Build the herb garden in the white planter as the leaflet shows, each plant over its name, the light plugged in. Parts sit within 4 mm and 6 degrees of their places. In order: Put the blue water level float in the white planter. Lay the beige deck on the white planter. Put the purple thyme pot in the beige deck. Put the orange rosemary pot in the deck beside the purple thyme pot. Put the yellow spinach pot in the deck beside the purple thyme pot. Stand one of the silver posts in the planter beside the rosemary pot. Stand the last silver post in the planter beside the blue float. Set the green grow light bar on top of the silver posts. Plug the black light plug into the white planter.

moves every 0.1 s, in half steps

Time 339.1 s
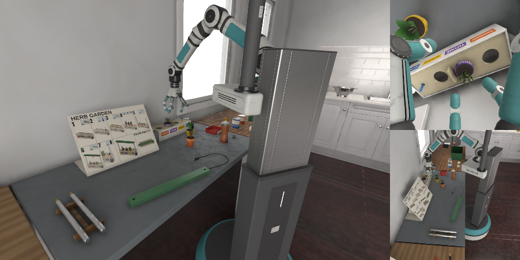C520 R471583577499600501414499550090t500447646i613463629m531543646r469543647l390464632e526452528

R572492427498512498500l496499496
R572500425500514498500l498499498
R572506425500514500500
R570512425498514500500
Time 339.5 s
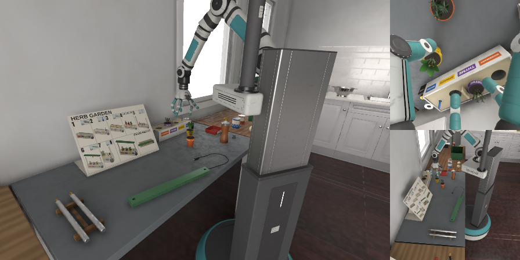C520 R486583561499600501419499559090t500447646i613463629m531543646r469543647l387463629e532440521

R568518425498516498500
R564526428500518498500
R557534435500520500500
R543542449498520500500
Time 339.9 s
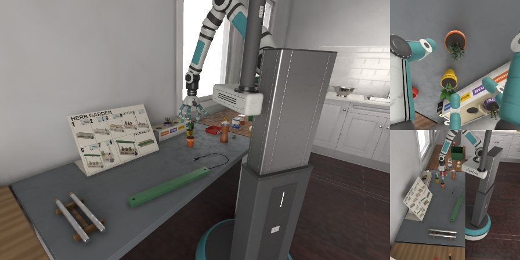C520 R499590546500600501429499570090t500447646i613463629m531543646r469543647l387463629e534436517

R517550475498518500500
R494552499500516500500
R489546510
R491532509
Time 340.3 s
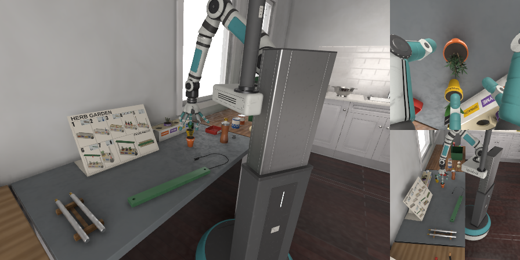C520 R498600545500600500435500576091t500447646i613463629m531543646r469543647l387463629e528443521

R497514505
R502502500
hold
hold
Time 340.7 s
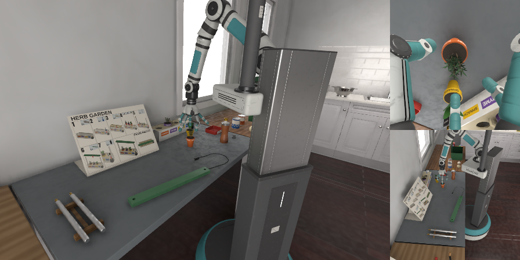C520 R497602546500600500435500576091t500447646i613463629m531543646r469543647l387463629e527445522

R502516500t500502500m499499500r501498500
R502536500t500505500m497496500r503496500
R504548499r503496500
R504550499t500505500m497496500r503496500
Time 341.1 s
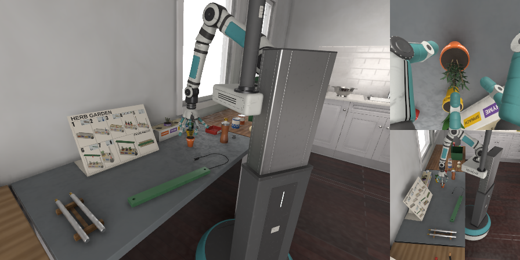C520 R498611546500600500435500576082t500451647i613463629m529540646r471540647l387463629e524450524

R504544499t500505500m497496500r503496500
R502536500t500505500m497496500r503496500
R502532498t500505500m497496500r503495500
R502528498t500505500m497496500r503495500
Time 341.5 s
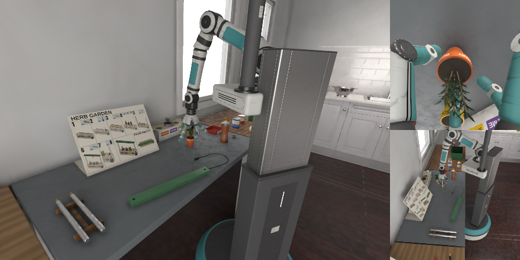C520 R497618546500600500435500576072t500457647i613463629m526536646r474536647l387463629e521458527

R504516497t500505500m497496500r503495500
R502504500t500505500m497496500r503496500
Rt500505500m497496500r503496500
Rt500505500m497496500r503496500
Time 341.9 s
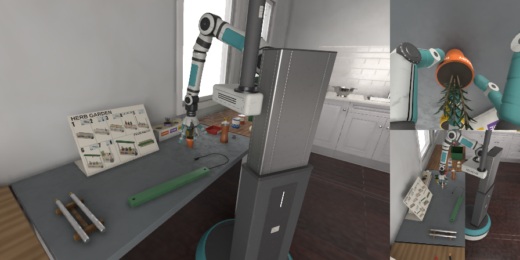C520 R497621546500600500435500576058t500464646i613463629m522531646r478530647l387463629e520460528

Rt500505500m497496500r503496500
Rt500505500m497496500r503496500
Rt500499500m497496500r500499500
Rt500503499m499498500r502497499
Rt500507497i498501502m497496498r504495497l502501502
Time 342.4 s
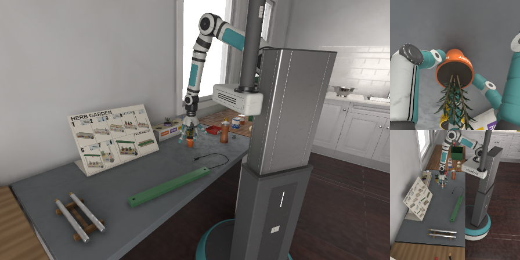C520 R497621546500600500435500576053t500466647i613463629m520528647r480528647l387463629e520460528

Rt500512496i495502505m496494497r506492497l506502505
Rt500511496i493502506m495494497r506492497l507503506
Ri493502506l506502505
R502494500i494502505l506502505
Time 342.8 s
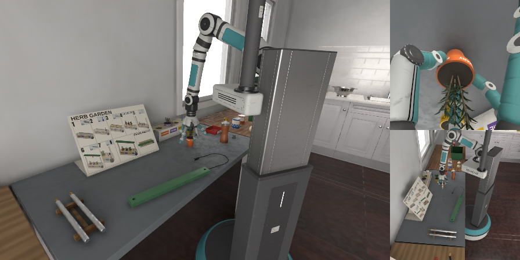C520 R497621546500600500435500576051t500467646i606466636m520528646r480527647l394466635e520460528

R502484500i494502505l506502505
R504470499l506502504
R508450501l506502504
R513434506
